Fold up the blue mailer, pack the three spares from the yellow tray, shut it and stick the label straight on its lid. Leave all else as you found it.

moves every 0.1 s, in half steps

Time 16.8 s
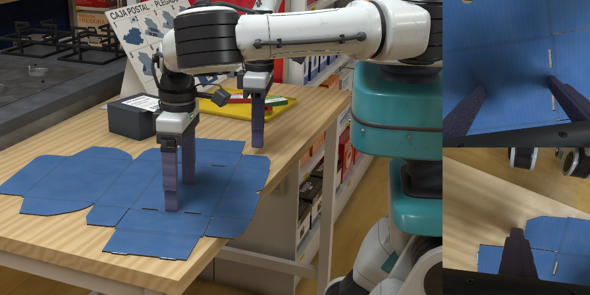C522 R523635577499600500479500402000e544545646 L483638521500600500479500402110e498549451

R495528496
R497518497
R496508494
R497504492
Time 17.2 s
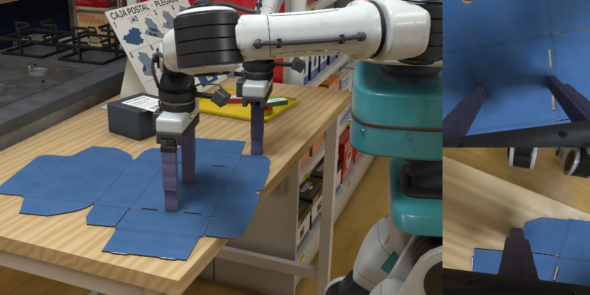C522 R522638576499600500479500402000e543548645 L483638521500600500479500402110e498549451

R497500492
hold
R498492495
R498484495
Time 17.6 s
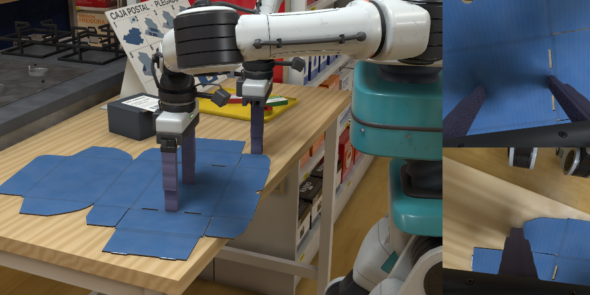C522 R522637576499600501479501402000e542547644 L483638521500600500479500402110e498549451

R497474492498500499500
R496466488
R494462483
R494462476e490474488
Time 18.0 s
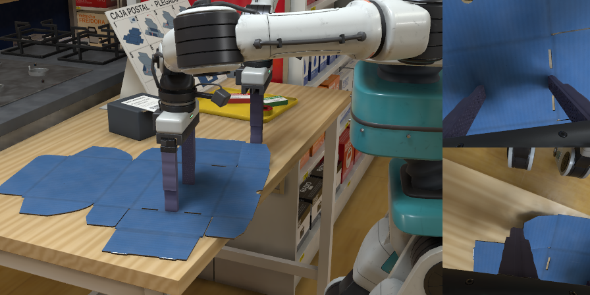C522 R522630574500600501479501402000e542544643 L483638521500600500479500402110e498549451

R492466471
R492470465
R488484457493500502500
R487498448487500501500
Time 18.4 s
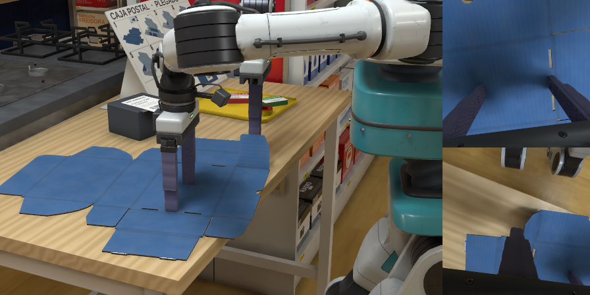C522 R520624566499600498479498402000e538540639 L483638521499600500479500402110e498548451

R483502438482500502500
R481498431482500504500
R481510431485500505500
R482528435489500502500e474520462
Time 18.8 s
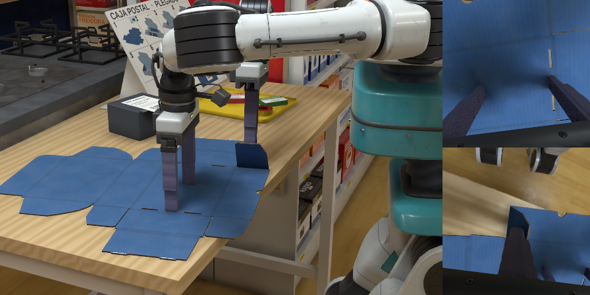C522 R517626551497599487479486403000e534544634 L483638521500600500479500402110e498548451

R486544448490500503500
R488550463490500503500
R491546478491500501500
R495538490
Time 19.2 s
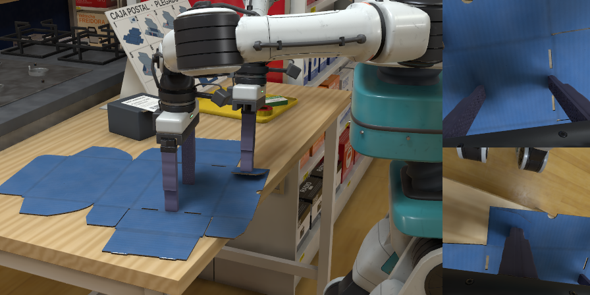C522 R515635544496598481479480404000e531551629 L483638521500600500479500402110e498549451

R497524497497500501500
R498508499
R500486506505500498500
R501456515515500495500
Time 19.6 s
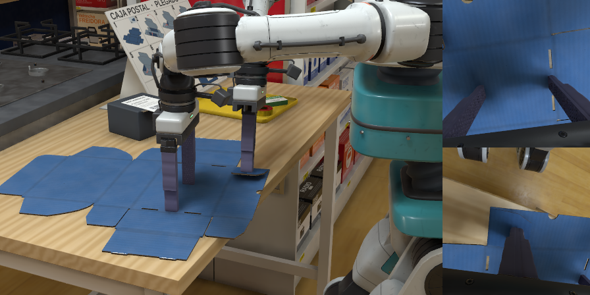C522 R516635544496598482479481404000e531551628 L483638521500600500479500402110e498549451

R500426534519500494500e498438495
R497418552521500495500e507432505
R486434572519500494500e519448524
R471458583515500495500e527466536
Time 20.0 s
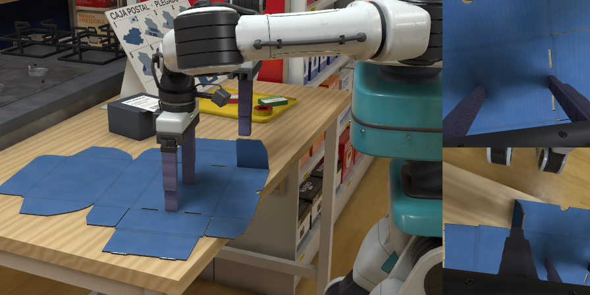C522 R514618557499600497479497402000e532538630 L483638521500600500479500402110e498549451

R449486585e528488538
R434510580
R427522575503500499500
R424524570
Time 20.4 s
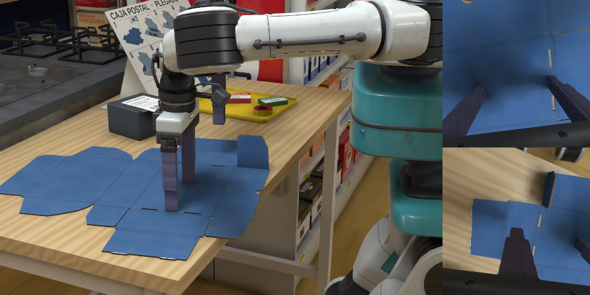C522 R500619575500600500479500402000e537539638 L483638521500600500479500402110e498549451

R420528564
R416534558
R413542544
R413546533e477522470
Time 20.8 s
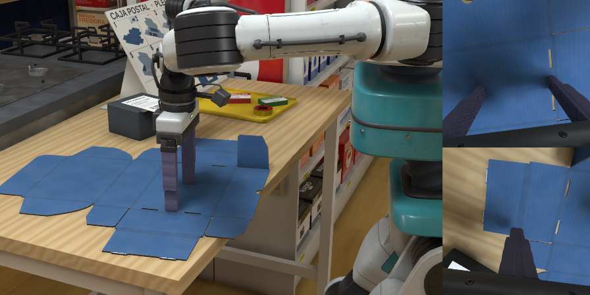C522 R481627586501600500479500402000e536545636 L483638521500600500479500402110e498549451

R425540523
R443528515
R467516507
hold
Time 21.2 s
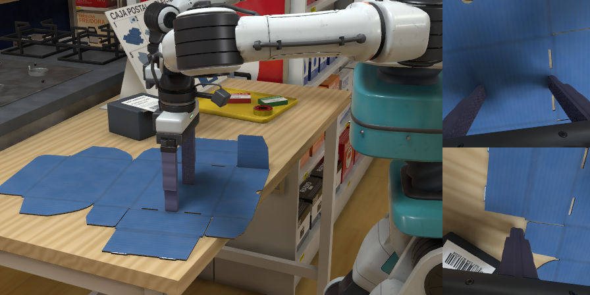C522 R472632589501600500479500402000e532549630 L483638521500600500479500402110e498549451

hold
R496502499
R496506499
R497522497
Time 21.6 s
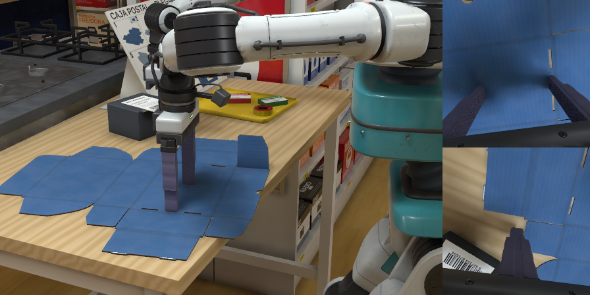C522 R472633589500600500479500402000e532549630 L483638521500600500479500402110e498549451

R497536497
R497532497
R495520496
R496510494
